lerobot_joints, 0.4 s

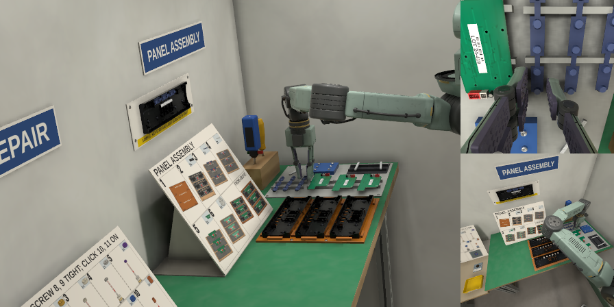R joints -39 104 96 101 77 81 22, 725 -103 27, 0 0 -100, 99 12 0, 21. Torso joints 599. Base. Camera -59 1842 694, 45 -85 -27, -89 -44 -13
{"j1.pos": -38.8, "j2.pos": 104.2, "j3.pos": 96.1, "j4.pos": 101.2, "j5.pos": 77.0, "j6.pos": 81.4, "j7.pos": 22.2, "grip.pos": 18, "t1.pos": 599.5, "forward.pos": 0.0, "left.pos": 0.0, "turn_left.pos": 0.0}

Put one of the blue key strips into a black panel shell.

{"j1.pos": -38.7, "j2.pos": 104.2, "j3.pos": 96.3, "j4.pos": 101.2, "j5.pos": 77.1, "j6.pos": 81.3, "j7.pos": 22.1, "grip.pos": 8, "t1.pos": 599.5, "forward.pos": 0.1, "left.pos": 0.0, "turn_left.pos": 0.0}
